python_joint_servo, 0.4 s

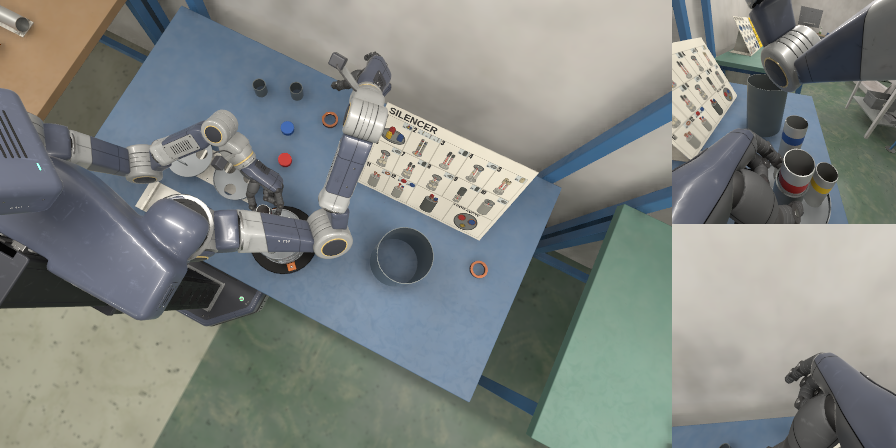R joints 56 70 -31 88 67 -91 42, 559 -331 421, 22 60 -77, 94 -34 0, 58, tips 15 -3 124, 15 96 126, 6 44 74, -10 40 66, -21 39 60. L joints -50 33 -4 86 48 -85 11, 215 -270 219, -67 -24 -70, -34 94 0, 22, tips 16 -21 124, 15 -71 125, 6 -45 62, -10 -43 56, -22 -42 51. Torso joints 589. Base. Camera 99 -523 1260, 16 8 -98, 46 -89 1
right.servo_j([0.979, 1.213, -0.544, 1.533, 1.171, -1.588, 0.735])
right.gripper.move(0.058)
right.move_thumb(0.015, -0.003, 0.124)
right.move_index(0.015, 0.096, 0.126)
right.move_middle(0.006, 0.044, 0.074)
right.move_ring(-0.010, 0.040, 0.066)
right.move_little(-0.021, 0.039, 0.060)
left.servo_j([-0.864, 0.584, -0.076, 1.508, 0.844, -1.475, 0.192])
left.gripper.move(0.022)
left.move_thumb(0.016, -0.021, 0.124)
left.move_index(0.015, -0.071, 0.125)
left.move_middle(0.006, -0.045, 0.062)
left.move_ring(-0.010, -0.043, 0.056)
left.move_little(-0.022, -0.042, 0.051)
torso.move(0.589)
base.move(0.000, 0.000, 0.000)

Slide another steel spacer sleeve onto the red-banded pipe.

right.gripper.move(0.057)
right.move_index(0.014, 0.095, 0.126)
left.servo_j([-0.861, 0.501, -0.079, 1.442, 0.854, -1.374, 0.080])
left.gripper.move(0.007)
left.move_thumb(0.017, -0.038, 0.120)
left.move_index(0.017, -0.054, 0.121)
left.move_ring(-0.010, -0.042, 0.056)
left.move_little(-0.021, -0.041, 0.052)
